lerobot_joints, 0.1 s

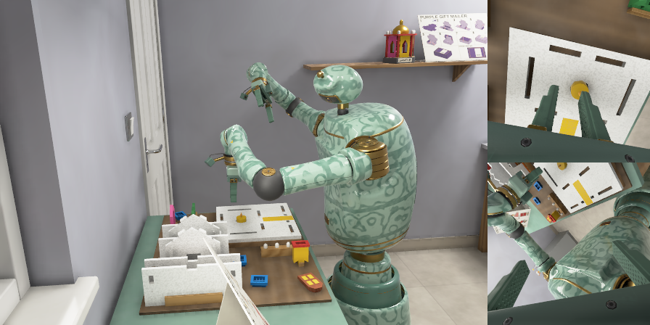R joints 122 79 -68 114 -66 110 -138, 345 -251 1189, -8 74 -66, -42 -63 -65, 110. L joints 93 15 -72 96 129 -133 126, 496 28 943, 5 -1 -100, -1 -100 1, 28. Torso joints 238. Base. Camera 549 1465 1479, -6 -96 -28, -100 7 -3
{"right_j1.pos": 121.8, "right_j2.pos": 79.1, "right_j3.pos": -68.3, "right_j4.pos": 114.0, "right_j5.pos": -65.8, "right_j6.pos": 110.3, "right_j7.pos": -137.9, "right_grip.pos": 100, "left_j1.pos": 93.2, "left_j2.pos": 15.1, "left_j3.pos": -72.1, "left_j4.pos": 96.1, "left_j5.pos": 129.0, "left_j6.pos": -133.1, "left_j7.pos": 126.5, "left_grip.pos": 25, "t1.pos": 237.5, "forward.pos": 0.0, "left.pos": 0.0, "turn_left.pos": 0.0}

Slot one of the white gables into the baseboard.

{"right_j1.pos": 121.8, "right_j2.pos": 79.1, "right_j3.pos": -68.2, "right_j4.pos": 114.0, "right_j5.pos": -65.8, "right_j6.pos": 110.3, "right_j7.pos": -137.8, "right_grip.pos": 100, "left_j1.pos": 96.7, "left_j2.pos": 19.8, "left_j3.pos": -70.2, "left_j4.pos": 96.0, "left_j5.pos": 131.3, "left_j6.pos": -134.0, "left_j7.pos": 122.6, "left_grip.pos": 25, "t1.pos": 237.7, "forward.pos": -0.1, "left.pos": 0.2, "turn_left.pos": 0.0}
